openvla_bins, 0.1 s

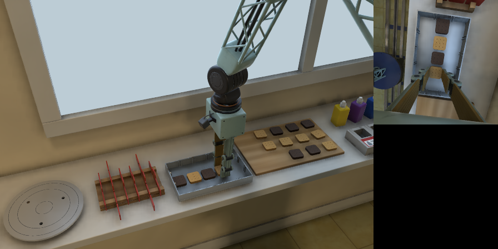R 118 137 1218, 1 80 60, -32 -56 76, 41. Camera 873, -1 -80 -60

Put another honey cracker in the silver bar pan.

128 128 128 128 127 127 56
